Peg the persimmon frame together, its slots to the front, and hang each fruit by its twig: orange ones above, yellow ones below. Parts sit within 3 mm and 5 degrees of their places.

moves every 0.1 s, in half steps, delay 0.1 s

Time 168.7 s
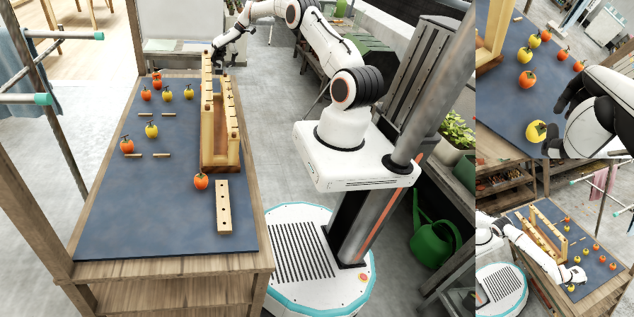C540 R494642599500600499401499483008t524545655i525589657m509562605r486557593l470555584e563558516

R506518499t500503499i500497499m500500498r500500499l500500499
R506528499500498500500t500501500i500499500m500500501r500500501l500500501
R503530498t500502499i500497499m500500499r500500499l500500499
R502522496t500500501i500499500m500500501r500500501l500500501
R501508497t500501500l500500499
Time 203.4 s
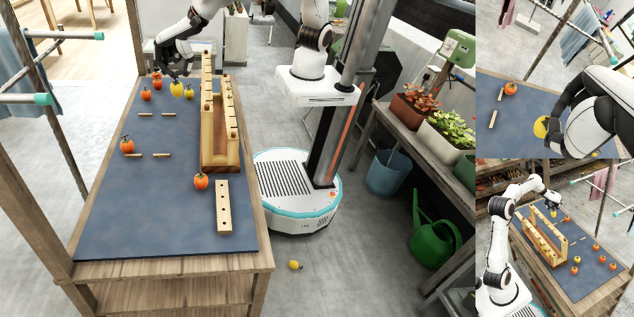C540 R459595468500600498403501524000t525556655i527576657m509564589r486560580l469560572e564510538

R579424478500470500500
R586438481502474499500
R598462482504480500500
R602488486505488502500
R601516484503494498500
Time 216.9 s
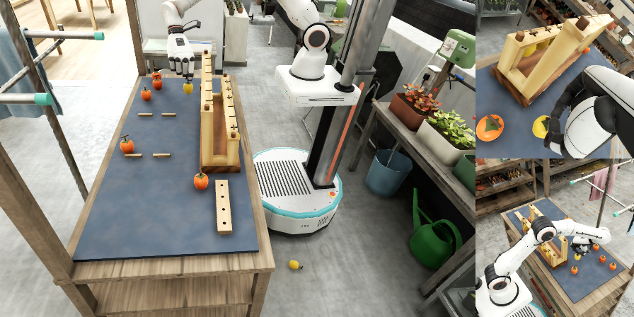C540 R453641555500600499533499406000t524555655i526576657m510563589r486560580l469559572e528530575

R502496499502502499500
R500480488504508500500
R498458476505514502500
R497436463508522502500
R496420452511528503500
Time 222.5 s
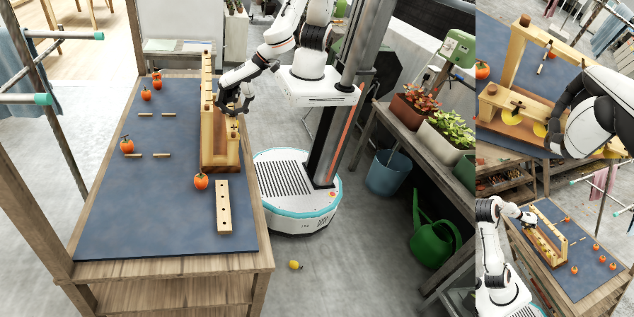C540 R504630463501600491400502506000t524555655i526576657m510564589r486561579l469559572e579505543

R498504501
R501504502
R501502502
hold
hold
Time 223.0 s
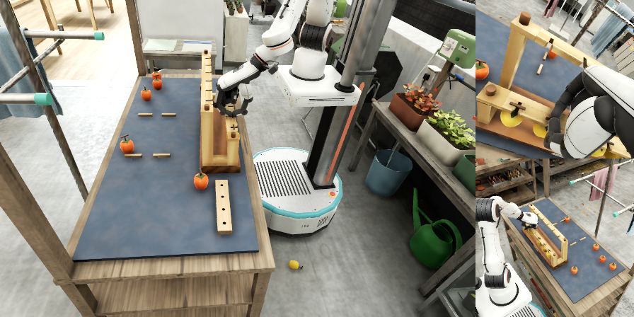C540 R503631463501600491400501506000t524555655i526576657m510564589r486561579l469559572e579505542

Rt501503499i501497499
Rt500500499i500499500
Rt500499500i500501500
Rt500498500i500502500
Rt500497500i500503499
Rt500493500i499508499m500499506r500498505l501498504
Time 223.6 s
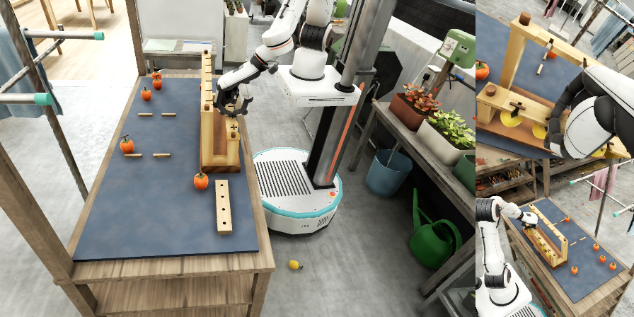C540 R503631463500600491400501506000t525554655i526577657m510564589r486561579l469559572e579505542

Rt500490500i498511500m500499508l500498505
Rt500493500m499500508r500497510l501497505
Ri499505500m499501506l501499506
Rm500500503r500500505l501500505
Rm500500503r500500503l500500504
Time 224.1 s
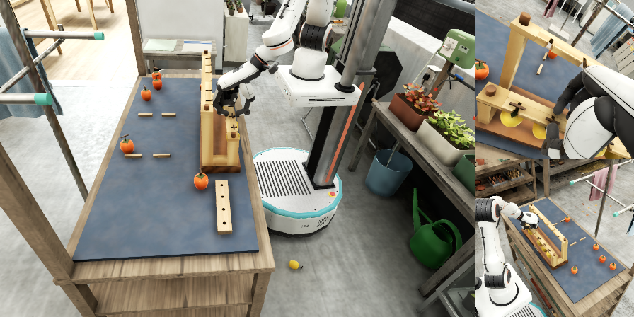C540 R503631463500600491400501506010t524545654i525589657m509563599r486557590l470556580e579505542

Rm500500503r500500503
R504490502m500500503l500500502
R508478502m500500503l501500502
R523466503
R541464504501498497500m500499502
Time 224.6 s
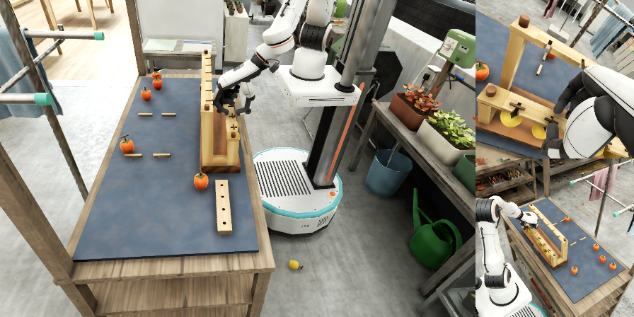C540 R505628463500600490400501506010t524545654i525589657m509563603r486558593l470556584e581504545

R560466505501498490500m500499502
R574470504503500480500
R578470504501500474500r500499501
R580470503502498471500
R580472503502498471500
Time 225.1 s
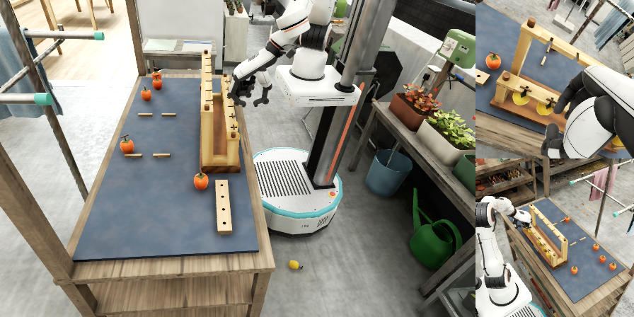C540 R524620464514599491401515506009t524544655i525589657m509562605r486557594l470556584e587501554

R582472502501498469500
R581472505501498469500
R580472503501498469500
R582472502503498469500
R582472502504498470500
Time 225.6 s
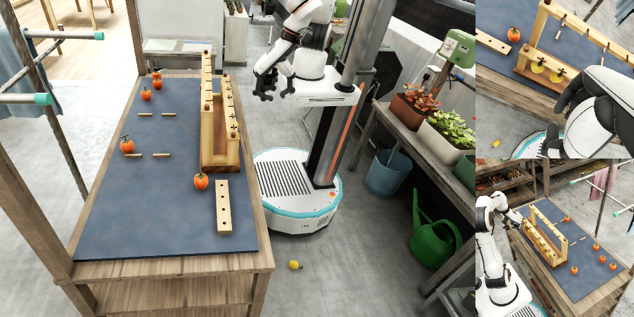C540 R547612464539592493408539505009t524544655i525589657m509562605r486557594l470556584e591500560

R578474504502498471500
R574476504500498472500
R561480502501498477500
R545486502501498481500
R527490503502500487500
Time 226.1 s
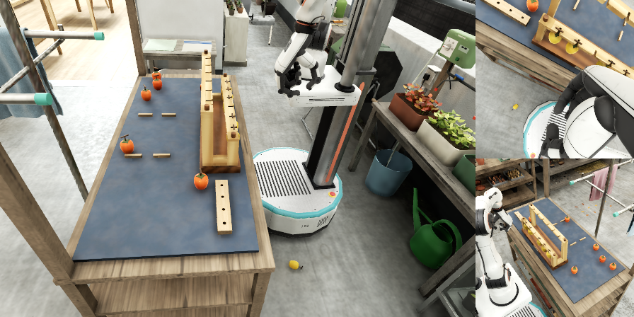C540 R568605465558581495419558505009t524544655i525589657m509561605r486557594l470556584e592500563

R511494503501500493500
R501498502
hold
hold
hold
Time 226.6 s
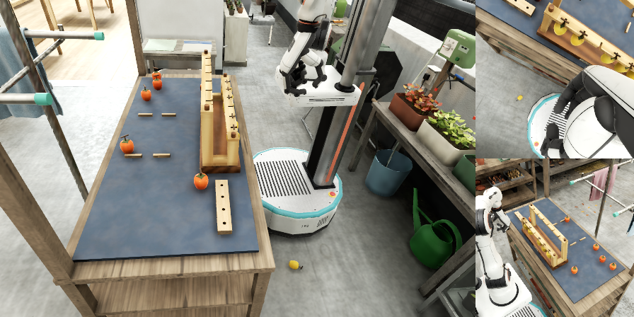C540 R570605465561579495421562505009t524545655i525589657m509562605r486557594l470556584e592500563

hold
Rt500496506i499506508m499500506
Rt500481518i498523519m498502527
Rt499462522i501543521m497531559
Rt500454515i508545512m498577564
Rt499461503i506531501m500574541
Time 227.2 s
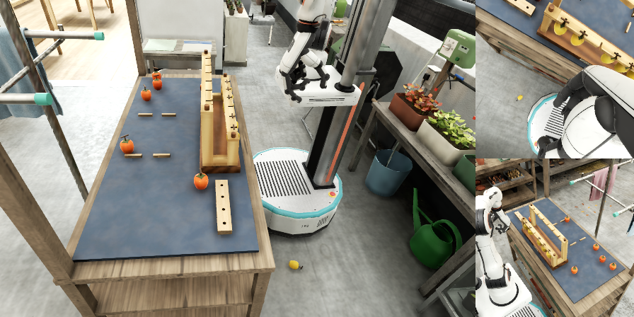C540 R570605465562579495421562505083t524508678i526633680m506592667r486557594l470556584e592500563

Rt498477497i508514497m503549511
Ri504506498m503523499
Rt498496499m502512500
Rm500507500
hold
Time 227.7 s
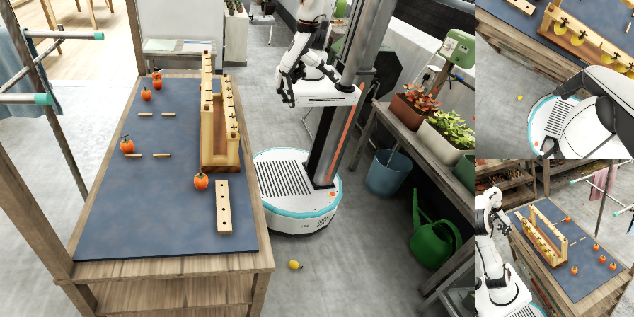C540 R570605465562579495421562505136t521484675i533644678m509649678r486557594l470556584e592500563

R501504502
R501510502e499510498
R499516503e500520500
R499520503e500526500
R499526503e500530500
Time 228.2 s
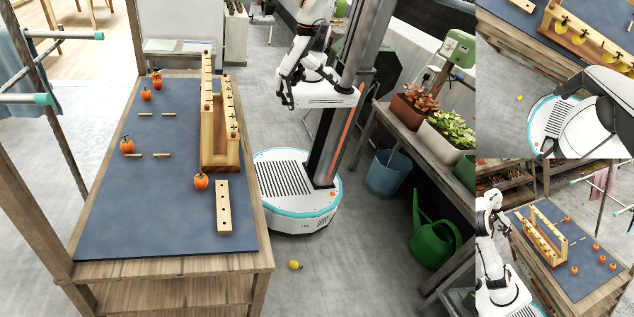C540 R570608465562579495421562505136t521484675i533645678m509649678r486557594l470556584e592503563

R501534502e500536500
R501540502e499540498
R499544503e498542497
R499550503e498542497
R498548501e498542497
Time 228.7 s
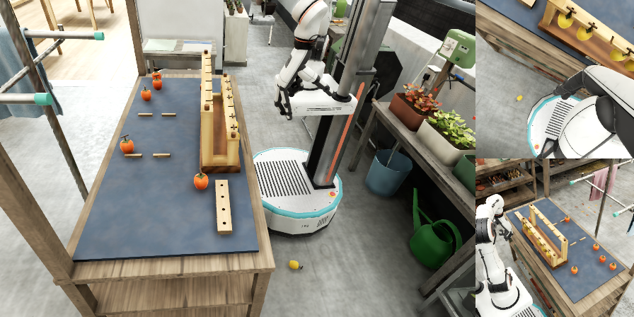C540 R570620465562579496421562505136t521484675i533645678m509649678r486557594l470556584e592514562

R500542500e499540498
R501538502e500540500
R501538502e500540500
R499538503e500540500
R499536503e500540500
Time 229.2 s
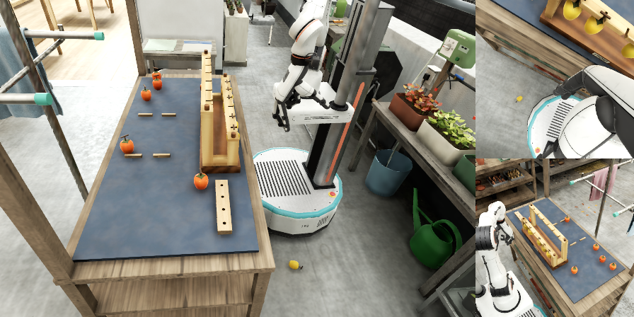C540 R570632465562579495421562505136t521484675i533645678m509649678r486557594l470556584e592525562

R499538503e500542500
R501540502e500542500
R501538502e500540500
R499538503e500540500
R499538503e500540500
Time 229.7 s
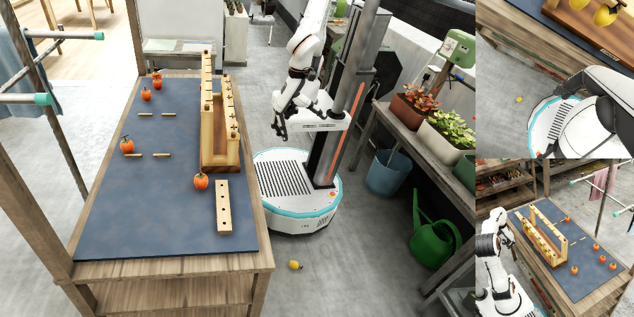C540 R570643465562579495421562505136t521484675i533645678m509649678r486557594l470556584e592536562

R499536503e500540500
R501540502e499540498
R500540500e499540498
R500540500e499540498
R499538503e500540500
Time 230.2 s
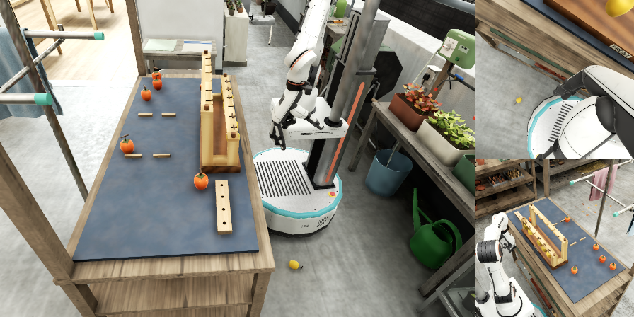C540 R570654465562579495421562505136t521484675i533645678m509649678r486557594l470556584e592548562

R499536503e500540500
R499536503e500540500
R501538502e500540500
R501538502e500540500
R501540502e499540498
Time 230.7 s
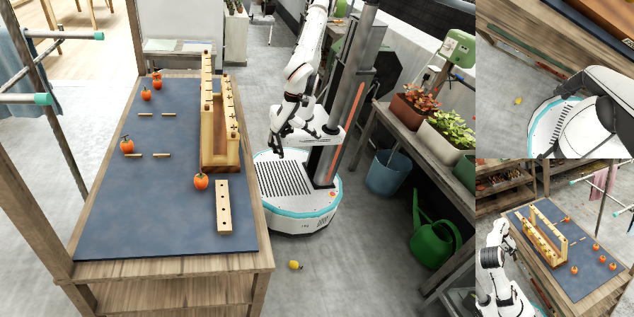C540 R570665465562579495421562505136t521484675i533645678m509649678r486557594l470556584e592558562

R498540501e499540498
R498536501e500540500
R499538503e500540500
R501536502e500540500
R501540502e500540500
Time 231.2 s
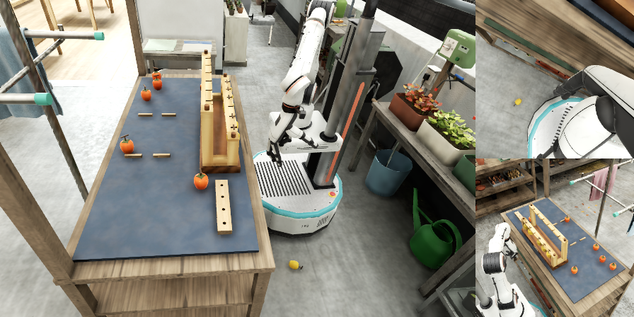C540 R570676465562579495421562505136t521484675i533645678m509649678r486557594l470556584e592569562

R501538502e500540500
R499538503e500540500
R498538501e500540500
R500540500e499540498
R501540502e499540498
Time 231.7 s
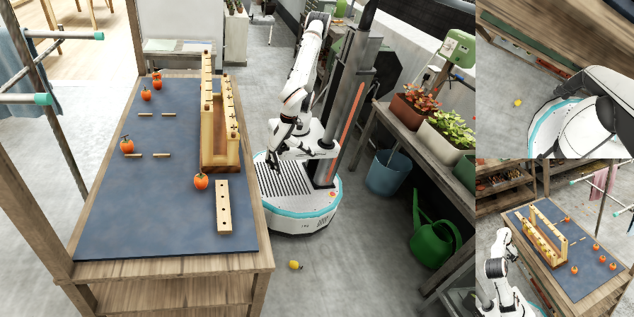C540 R570687465562579495421562505136t521484675i533645678m509649678r486557594l470556584e592581562

R501538502e500540500
R499538503e500540500
R498536501e500540500
R498538501e500540500
R501536502e500540500
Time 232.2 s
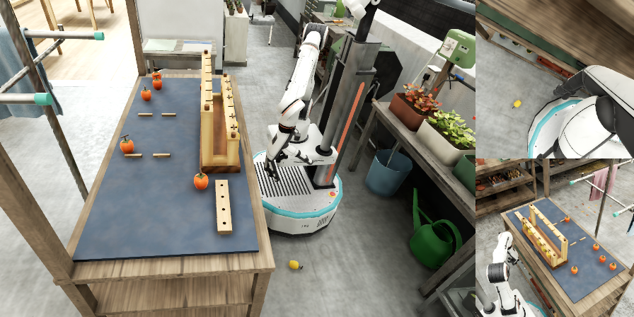C540 R570698465562579495421562505136t521484675i533645678m509649678r486557594l470556584e592592562

R501532502e501540502
R500526500e502538503
R498520501e501528502
R501512502e500514500
R501506502e499506498
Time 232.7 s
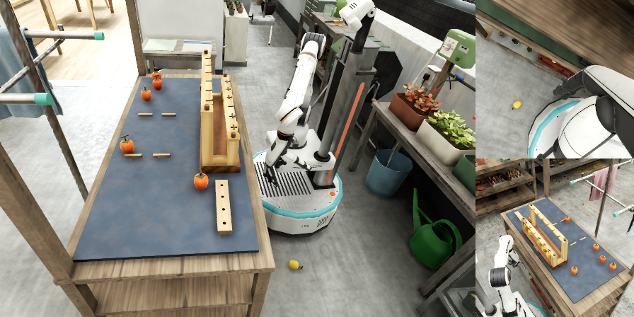C540 R570704465562579495421562505136t521484675i533645678m509649678r486557594l470556584e592600563

hold
hold
hold
hold
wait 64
B497500500
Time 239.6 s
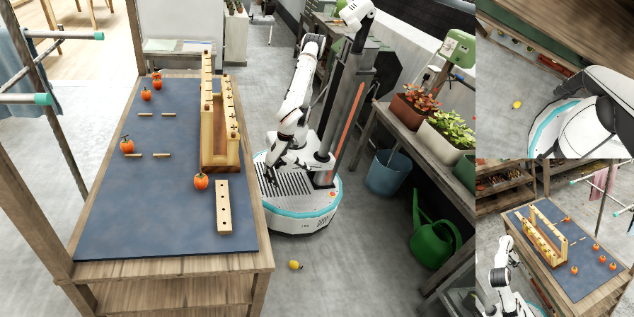C540 R570705465562579495421562505136t521484675i533645678m509649678r486557594l470556584e592600563

B485500500
B469500500
B455500500
B450500500
B453500500
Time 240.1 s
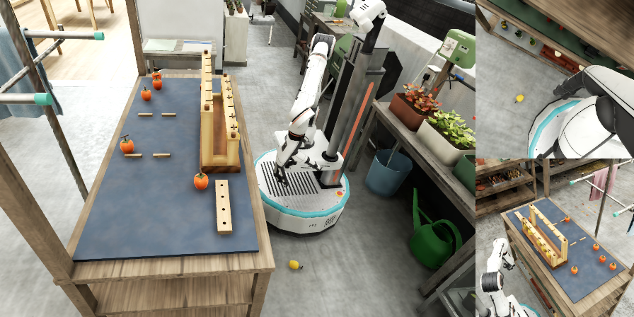C540 R588705467562579495422562505136t521484675i533645678m509649678r486557594l470556584e609600565

B465500500
B481500500
hold
hold
hold
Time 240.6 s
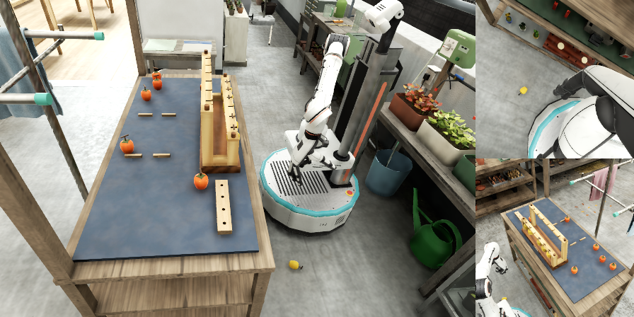C540 R597705469561579495421562505136t521484675i533645678m509649678r486557594l470556584e619600566

hold
hold
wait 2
R501512497500494504500t500511502i501497500m500494500
R503530494503486510500t500516502i501491500m500489500
R507548489506480515500t500515501m500488500
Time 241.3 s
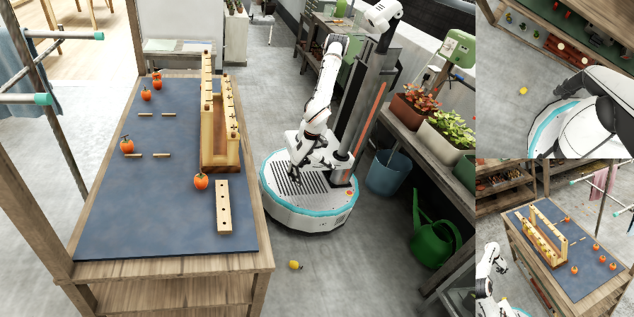C540 R597707468560580498420560502131t521490676i533640680m509646678r486557594l470556584e619600564

R510556485506476519500t500510500i500496498m500488500
R512562484505472520500t500510500i500494499m500488500
R512564484506470522500t500511500i500490500m500488500
R512568484506470522500t500511500i500489500m500488500
R512568484506472522500t500509500i500489500m500488500
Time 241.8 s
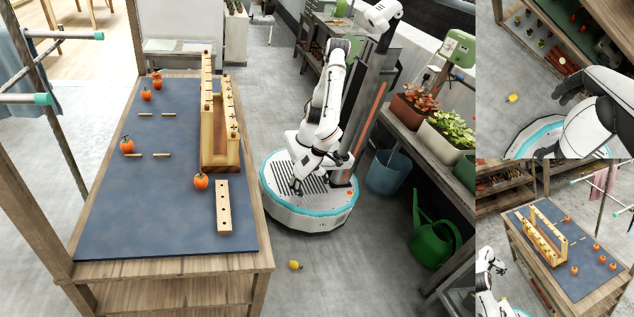C540 R599724465542589517412544484094t521510677i534627678m509626678r486557594l470556584e618602551

R512570484506472522500t500509500i500489500m500488500
R512570484504470523500t500507500i500489500m500495500
R511568487504470523500t500501500i500496500m500495500
R513568486506470522500t500502500i500496500
R513570486506470522500t500501500i500499500r500500499
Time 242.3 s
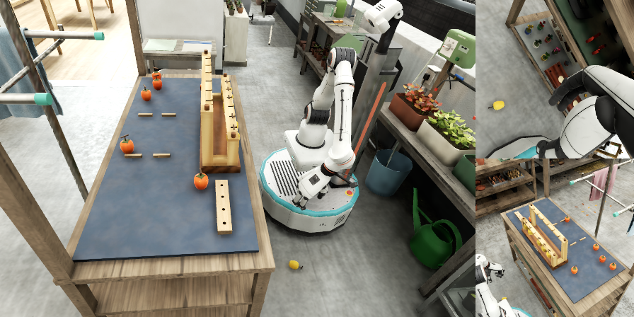C540 R600744461515594532412528461072t521520677i534613678m509613678r486557594l470556584e621608535

R513572486506470522500t500506499i500496499m500497499r500501497l500500497
R513572486506470522500t500500499i500499500m501500500r500501500l500499500
R513572486504470523500t500500499m500501500r500500501l500500501
R512572489503470521500t500498500
R512572489505470520500
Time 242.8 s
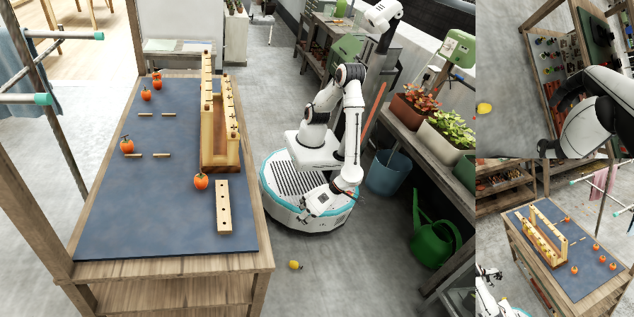C540 R602764457485591538422513439067t521522676i534611678m509611678r486557594l470555584e628618517

R512572489506470522500
R512572489506470522500
R510574490506470522500
R510576490505470520500
R511586491505470520500
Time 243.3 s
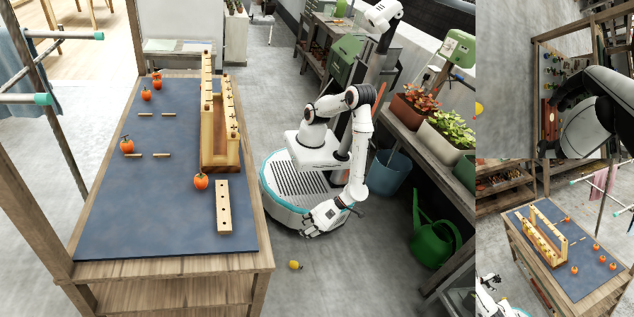C540 R604783454457582536441504420068t521522676i534611678m509612678r486557594l470556585e638636502

R509598492503470521500
R508604493503476517500
R506610494502480512500
R502612496500486509500
R502608499498490505500
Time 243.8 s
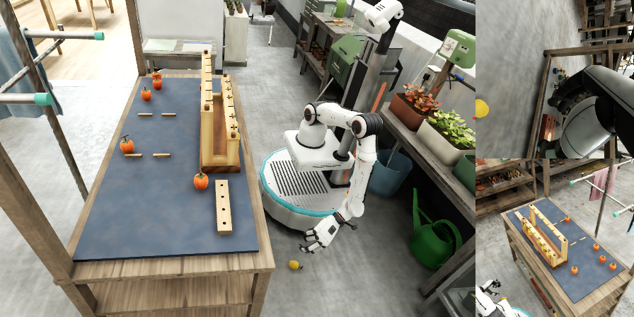C540 R605811451436572528460501408068t521522676i534611678m509612678r486557594l470556585e648665490

R500598500
R498584501
R498564501
R500544500
R500522500
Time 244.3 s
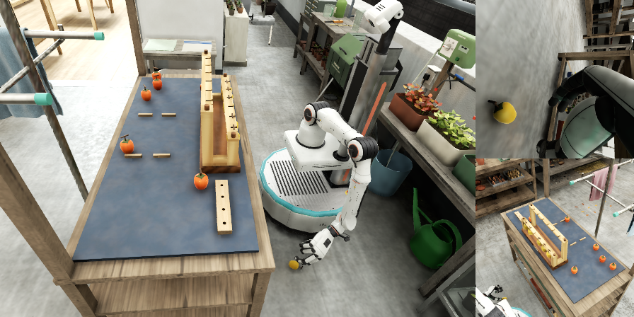C540 R605834451434571526462500407068t521522676i534611678m509612678r486557594l470556585e650685487

hold
R500498500500500500500
hold
hold
hold
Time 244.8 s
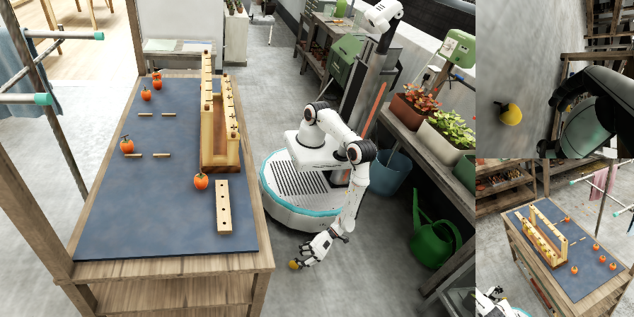C540 R605836450434571526463499407068t521522676i534611678m509612678r486557594l470556585e650686487

hold
hold
R497500499
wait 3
R501512497
R501528497
R499538498
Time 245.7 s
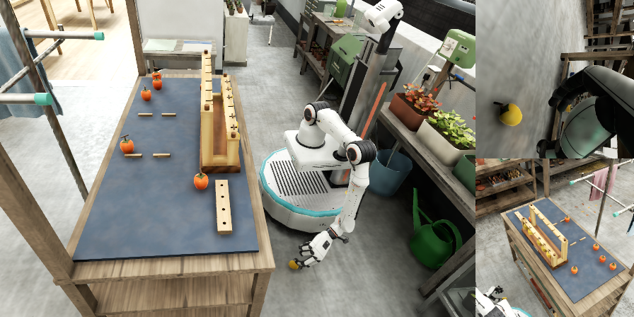C540 R605838450434571526462500407068t521522676i534611678m509612678r486557594l470556585e649690487

R499540498
R500540496
R500540496
R499534498
R500526500
